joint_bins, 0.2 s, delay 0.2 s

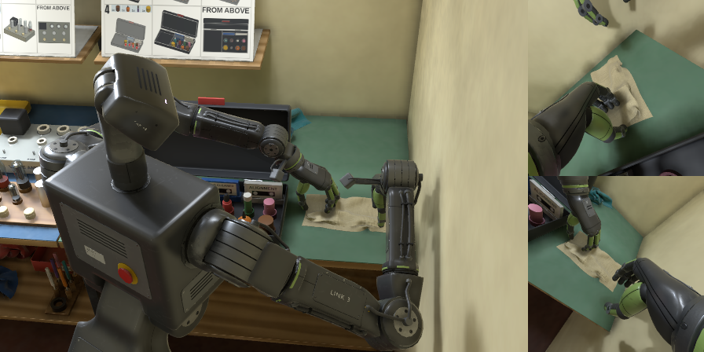R joints 33 49 -16 109 64 -83 -3, 487 -278 939, 1 0 -100, 84 54 1, 47, tips 14 16 125, 21 78 126, 4 78 126, -13 79 122, -28 81 110. L joints 79 12 -99 75 81 -38 3, 524 -86 835, 1 -2 -100, -45 89 -2, 42, tips 15 -19 124, 21 -75 125, 4 -76 125, -13 -75 122, -28 -77 109. Torso joints 403. Base. Camera -544 -718 1953, 62 46 -63, 57 -82 -4

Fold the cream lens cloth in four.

128 128 128 128 128 128 128 125 128 128 128 128 128 128 128 128 128 128 128 128 128 128 128 128 127 128 127 128 128 128 96 128 121 128 128 131 128 128 129 128 128 131 128 128 131 128 128 128 128 128
